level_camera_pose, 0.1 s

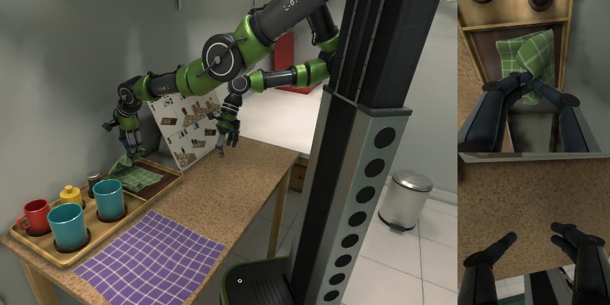R 16 490 940, 2 98 19, 47 -17 86, 54, tips 0 -36 145, 12 35 147, -12 35 147. L -315 483 873, 2 100 -2, -79 3 62, 0, tips 0 4 145, 12 -9 145, -12 -8 147. Base. Camera 592, 2 47 88, 100 -5 0
R504622485502598519547483586054t500500500i500500500m500500500 L421621468502600498421503562000t500500500i500500500m500500500 B500500500

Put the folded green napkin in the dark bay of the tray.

Ri500501500 L429627464509599492424512563000t500481489i500512495m500519491
